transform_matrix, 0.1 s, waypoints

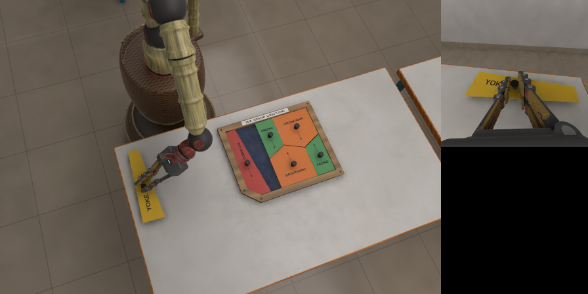R 491 -357 52, -7 -80 -59, -100 9 -1, 18. Base. Camera 896 -401 1346, -27 25 -93, 57 82 6
matrix: -0.058 -0.996 -0.066 0.491 -0.590 0.088 -0.803 -0.357 0.805 -0.008 -0.593 0.052; gripper: 0.018
base: 0.000 0.000 0.000

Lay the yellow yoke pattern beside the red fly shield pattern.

matrix: -0.053 -0.997 -0.064 0.497 -0.593 0.083 -0.801 -0.349 0.803 -0.005 -0.596 0.102; gripper: 0.000
